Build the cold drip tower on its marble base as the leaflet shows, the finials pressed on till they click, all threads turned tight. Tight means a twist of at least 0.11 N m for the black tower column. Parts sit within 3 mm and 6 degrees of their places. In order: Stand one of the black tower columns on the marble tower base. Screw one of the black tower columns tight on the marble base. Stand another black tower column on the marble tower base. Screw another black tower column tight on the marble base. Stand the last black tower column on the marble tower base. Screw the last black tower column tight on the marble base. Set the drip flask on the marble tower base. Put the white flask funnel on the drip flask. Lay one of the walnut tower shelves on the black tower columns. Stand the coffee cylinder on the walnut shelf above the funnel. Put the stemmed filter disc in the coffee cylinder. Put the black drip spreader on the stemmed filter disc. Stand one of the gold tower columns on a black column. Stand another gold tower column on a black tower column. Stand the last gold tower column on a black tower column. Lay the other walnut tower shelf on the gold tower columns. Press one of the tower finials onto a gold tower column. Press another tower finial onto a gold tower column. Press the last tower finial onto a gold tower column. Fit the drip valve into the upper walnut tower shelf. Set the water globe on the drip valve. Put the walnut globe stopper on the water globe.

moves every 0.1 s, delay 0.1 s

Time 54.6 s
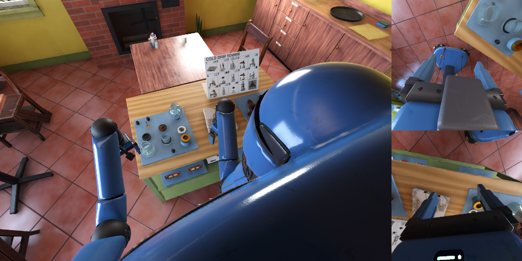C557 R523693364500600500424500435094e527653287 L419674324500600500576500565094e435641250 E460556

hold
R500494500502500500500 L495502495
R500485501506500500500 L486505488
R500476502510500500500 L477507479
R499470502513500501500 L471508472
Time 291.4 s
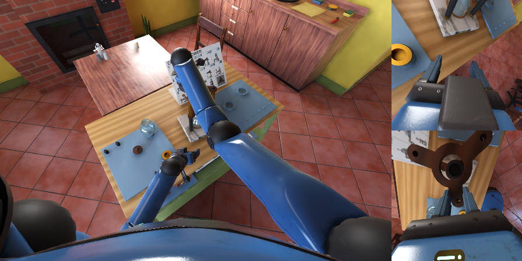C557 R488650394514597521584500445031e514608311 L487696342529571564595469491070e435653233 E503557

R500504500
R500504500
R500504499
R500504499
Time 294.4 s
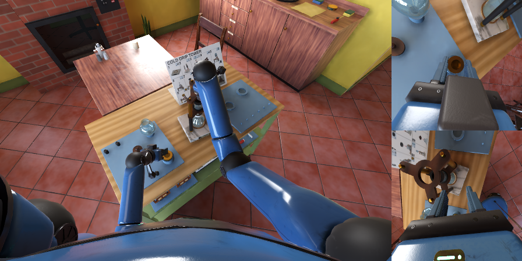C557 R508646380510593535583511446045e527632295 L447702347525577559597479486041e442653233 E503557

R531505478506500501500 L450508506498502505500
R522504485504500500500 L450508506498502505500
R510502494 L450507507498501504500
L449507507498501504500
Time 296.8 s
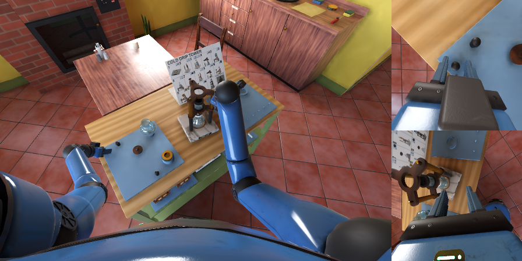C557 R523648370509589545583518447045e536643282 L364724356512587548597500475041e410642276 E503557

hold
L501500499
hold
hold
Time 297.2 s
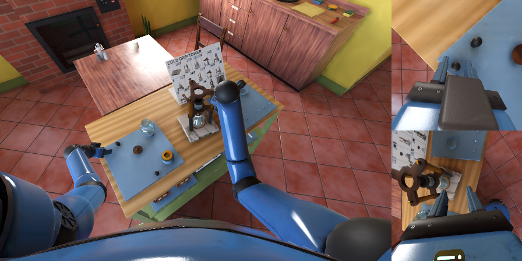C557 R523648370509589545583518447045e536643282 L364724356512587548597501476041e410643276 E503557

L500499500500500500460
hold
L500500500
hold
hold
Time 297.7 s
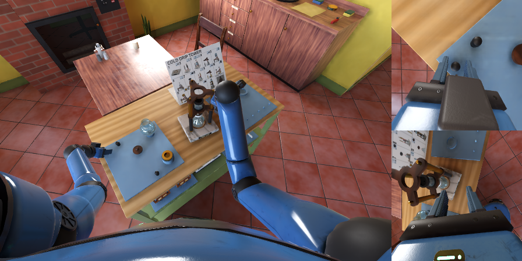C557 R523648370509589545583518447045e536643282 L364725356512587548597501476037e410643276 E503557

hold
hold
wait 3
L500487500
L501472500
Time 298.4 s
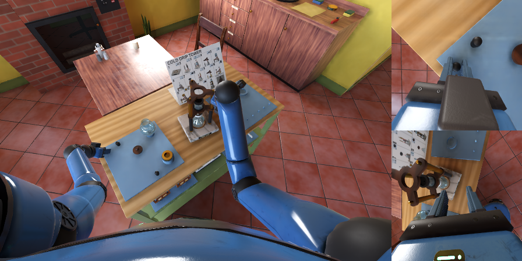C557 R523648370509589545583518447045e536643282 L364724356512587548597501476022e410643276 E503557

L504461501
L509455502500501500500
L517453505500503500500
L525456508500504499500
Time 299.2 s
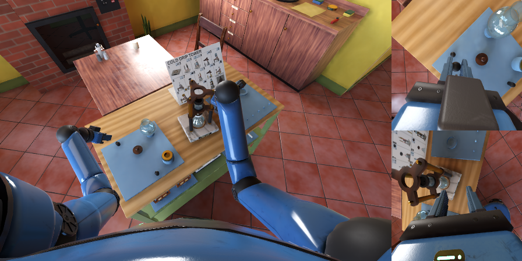C557 R523648370509589545583518447045e536643282 L380691362515587547595501469022e420648271 E503557

L546478515500506500500
L546478515500507499500
L546479515500507499500
L546479515500506500500
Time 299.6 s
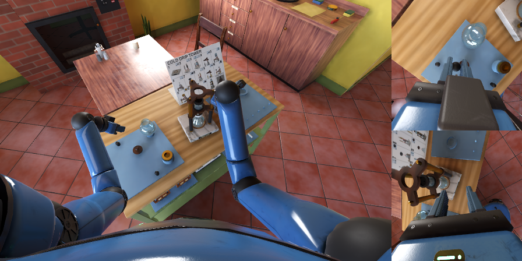C557 R523648370509589545583518447045e536643282 L400681368519587545592501460022e426648273 E503557

L546479514500506500500
L546478514500506499500
L545478514500506499500
L545479514500506500500
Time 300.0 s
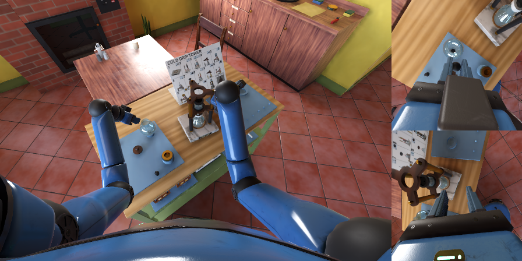C557 R523648370509589545583518447045e536643282 L421672375523587543588500452022e430647278 E503557

L545478515500506500500
L545478514500507499500
L546479514500507499500
L546479514501506500500
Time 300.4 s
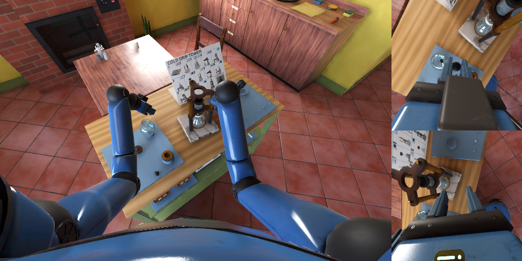C557 R523648370509589545583518447045e536643282 L441662382527587541583500444022e435644286 E503557

L545478514501506500500
L545478514500506499500
L546478514500506499500
L546479514500506500500
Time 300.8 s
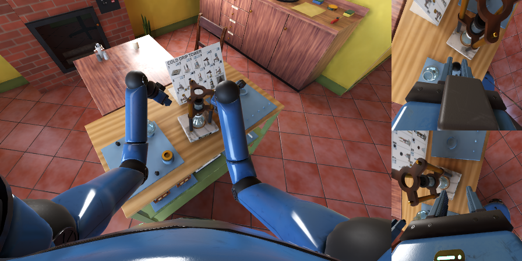C557 R523648370509589545583518447045e536643282 L461653389531587538577500436022e442639295 E503557

L545479514500506500500
L545478514500506500500
L545478514500506500500
L545478514500506500500
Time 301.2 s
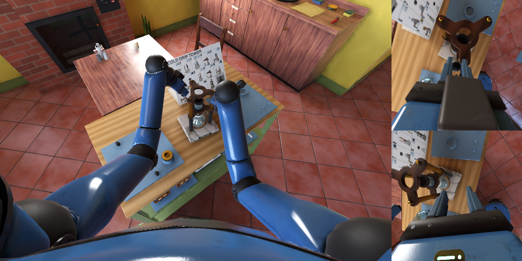C557 R523648370509589545583518447045e536643282 L482643395535587535571500429022e451630305 E503557

L545478514501506499500
L545479514501506499500
L544486513500506500500
L541494512500505500500
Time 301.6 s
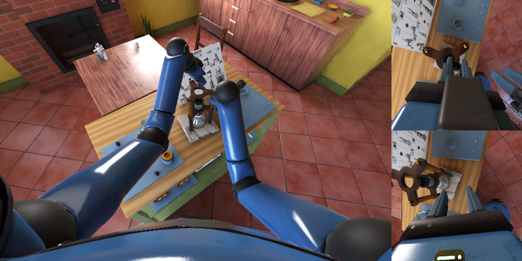C557 R523648370509589545583518447045e536643282 L502634402538587532564500423022e460618314 E503557

L530510509501504500500
L518524506
L508528503500501499500
L501524500
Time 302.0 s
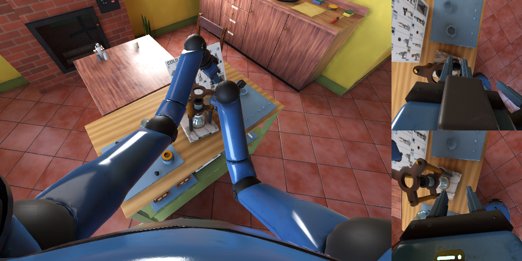C557 R523648370509589545583518447045e536643282 L516639407540587529559500419022e467611317 E503557

L498514499
hold
hold
hold
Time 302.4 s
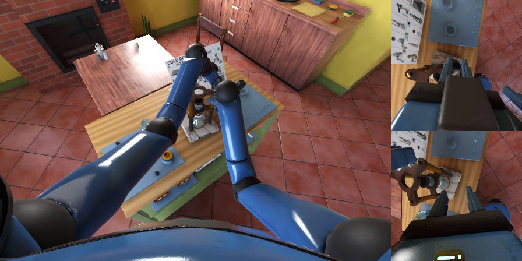C557 R523648370509589545583518447045e536643282 L517644407540587529558500419022e467613316 E503557

hold
L500500500
L500501500
L500503500501500500500
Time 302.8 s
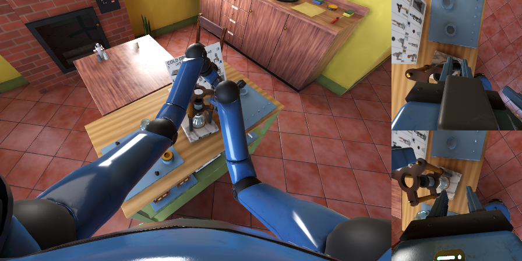C557 R523648370509589545583518447045e536643282 L517645407540587529558500419022e467613316 E503557

L500504500
L500504500501500500500
L500505500
L500505500
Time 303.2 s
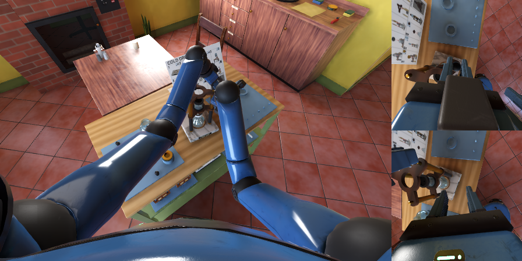C557 R523648370509589545583518447045e536643282 L517646407540586530558501419022e467613316 E503557

L500504500
L500504500
L500504500
L500504499
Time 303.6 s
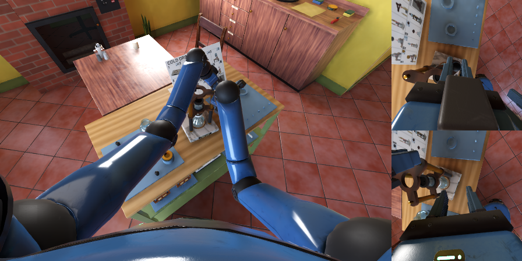C557 R523648370509589545583518447045e536643282 L517648407540586530558501419022e467614316 E503557

L500504500
L500503500
L500502500
hold
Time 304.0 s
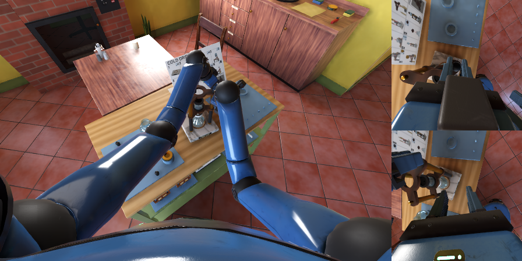C557 R523648370509589545583518447045e536643282 L517650407540586530558501419022e466614315 E503557

hold
L500505500
L500509500
L499513499
L500517499499500500500
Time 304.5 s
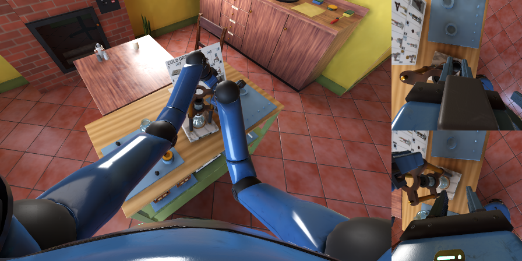C557 R523648370509589545583518447045e536643283 L517651408541586531558501419022e466615316 E503557

L500520500
L500522500
L500521500
L500517500
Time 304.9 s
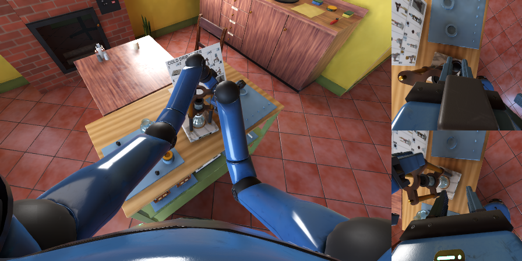C557 R523647371509589545583518447045e536643284 L517652408542585532559502419023e466615316 E503557

L500512499
L500507499
L500501500
L500496500
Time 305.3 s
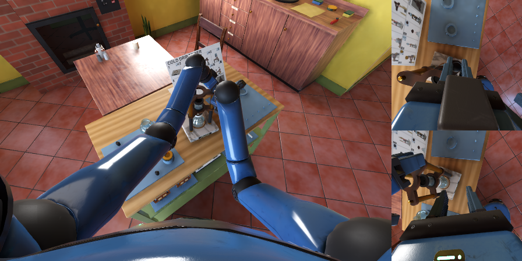C557 R523648370509589545583518447045e536643283 L517652407541586531559501419022e466615315 E503557

L500494499
R500499499
hold
hold
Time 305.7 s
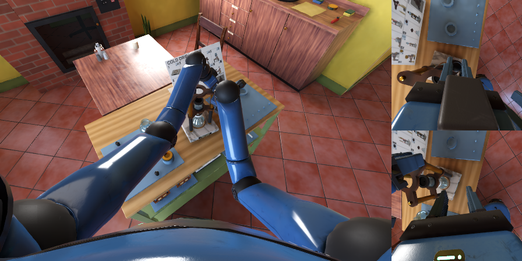C557 R523648370509589545583518447045e536643282 L516651407541586530558501419022e466615315 E503557

hold
hold
L501499500500500500515
hold
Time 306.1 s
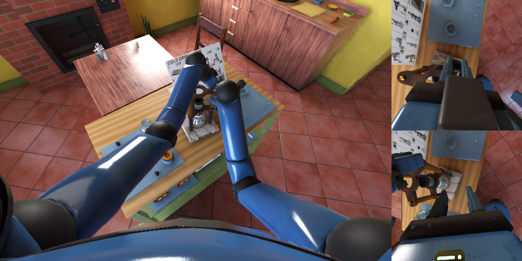C557 R523648370509589545583518447045e536643282 L517651407541586530558501419022e466615315 E503557

L500499499
hold
hold
hold
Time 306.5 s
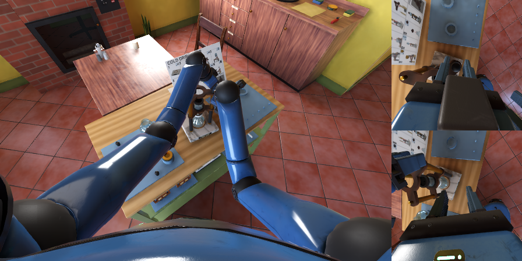C557 R523648370509589545583518447045e536643282 L517651407541586530558501419037e466615315 E503557

R500499499501500500500 L500498500
R502496492504500501500 L500487500
R503491484507500502500 L499475499
R505487476511500502500 L497467496500499500500
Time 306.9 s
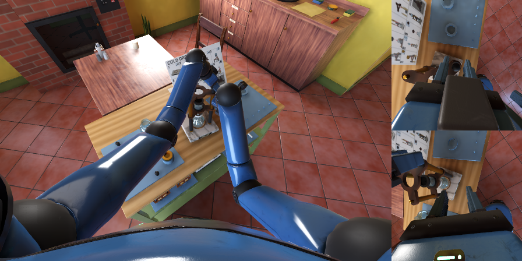C557 R523647368508587548583521448045e537644280 L517647407541586530558501419037e467614315 E503557

R506484471513500502500 L493466491500498500500
R505485473512500502500 L486478483500495500500
R504488478510500502500 L478494476500492500500
R502494488506500501500 L471508471499491500500
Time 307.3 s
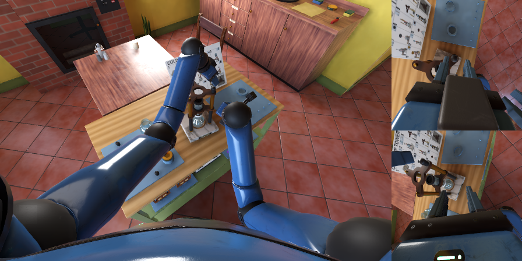C557 R525640357505577563582533453045e540650267 L512635402539586533563501422037e465616315 E503557

R500498497 L467516468499490500500
L466520466499489500500
L467520465499489500500
L467519465500489500500
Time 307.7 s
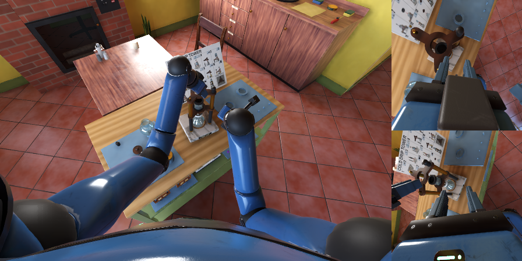C557 R526639354505575566582535454045e542651262 L496643385533586539576500435037e457635297 E503557

L467519465500489500500
L467519464499489500500
R500500500 L467519464499489501500
L466519465499489501500
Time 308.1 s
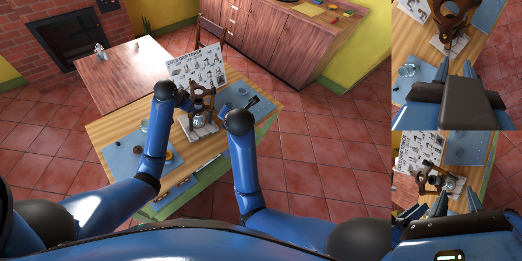C557 R526639355505575566582535454045e541651262 L484650371527586543585500447037e452644285 E503557

L466520465500489500500
L467520465500489500500
L467519465499489501500
L467518465499489500500
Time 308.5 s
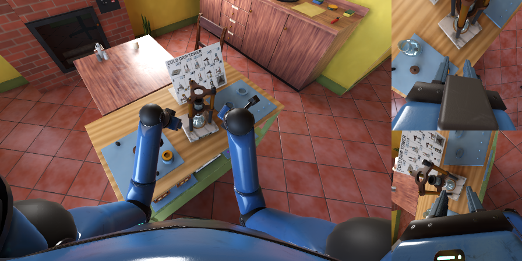C557 R526639355505575566582535454045e541651262 L467659353518586547593500464037e444653260 E503557

L467518464500490500500
L467519465500490501500
L468520466500489501500
L470525468500490500500
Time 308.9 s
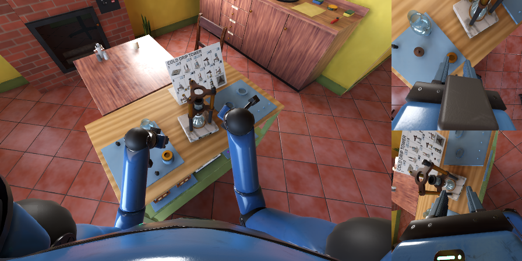C557 R526639355505575566582535454045e541651262 L453667337510586550598500480037e440654238 E503557

L473531471499491500500
L478537476499492500500
L483543481500494500500
L489547488
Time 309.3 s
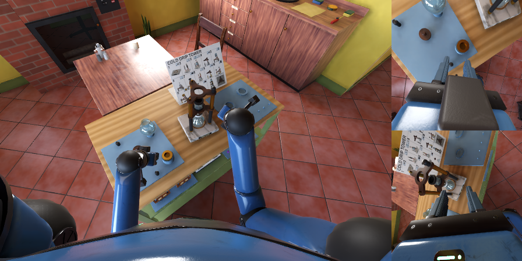C557 R526639355505575566582535454045e541651262 L443681327505587550600500490037e441652223 E503557

L494549494500498501500
L498549497
L499546499
L500538500
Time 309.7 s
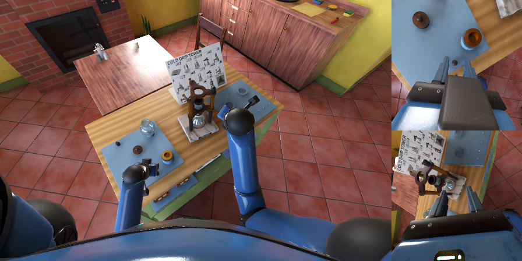C557 R526639355505575566582535454045e541651262 L441706325503587550600500493037e442649216 E503557

L500528500
L500514500
hold
L501500500
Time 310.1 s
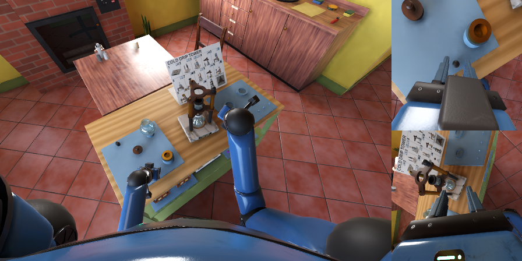C557 R526639355505575566582535454045e541651262 L441713325503587550600500493037e442650216 E503557

hold
L500501500500500500503
L501506501
L502512501
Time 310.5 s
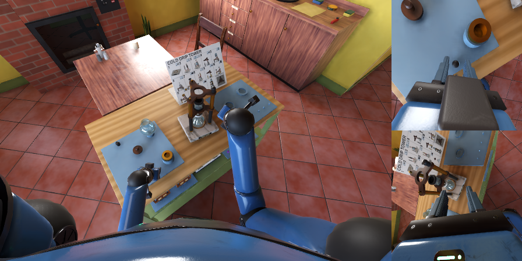C557 R526639355505575566582535454045e541651262 L441715325503587550600500493040e442650217 E503557

L501517501
L501520500
L501518500500500499500
L500514500
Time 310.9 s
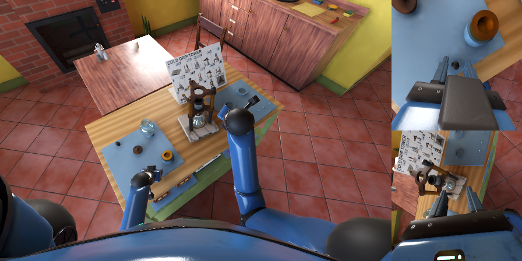C557 R526639355505575566582535454045e541651262 L442722325503587550600500493040e442650218 E503557

hold
L500502499
L500500499
hold
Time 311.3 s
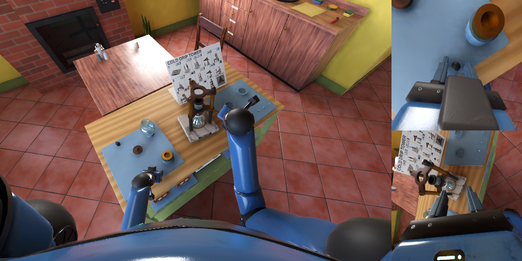C557 R526639355505575566582535454045e541651262 L442725325504587550600500493040e442651219 E503557

hold
hold
L500500500500500500460
hold
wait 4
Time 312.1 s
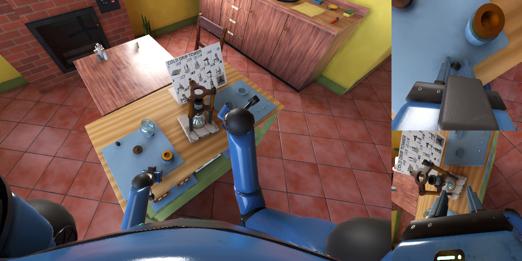C557 R526639355505575566582535454045e541651262 L442725325504587550600500493023e442651219 E503557

hold
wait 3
L500487500
L500473500
L500461500
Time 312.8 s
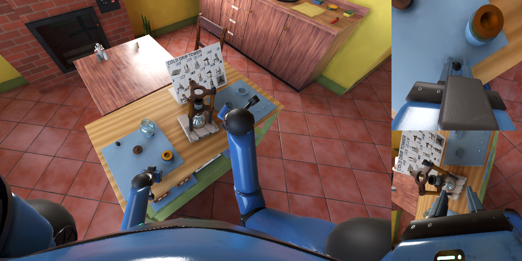C557 R526639355505575566582535454045e541651262 L442722325504587550600500493022e442650218 E503557

L500454500
L500451500
L500449500
L500449501
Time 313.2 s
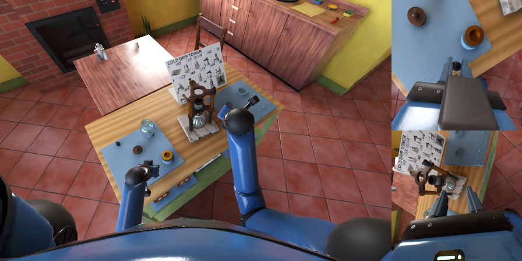C557 R526639355505575566582535454045e541651262 L441703325504586550600500493022e442649216 E503557

L501449503
L503450507
L506452513
L510457523
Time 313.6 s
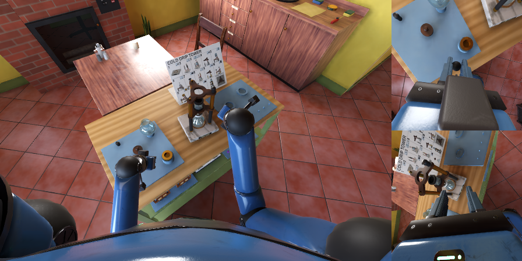C557 R526639355505575566582535454045e541651262 L442680326504586550600500493022e442651220 E503557

L514463531
L518471538
L520478542
L521483544
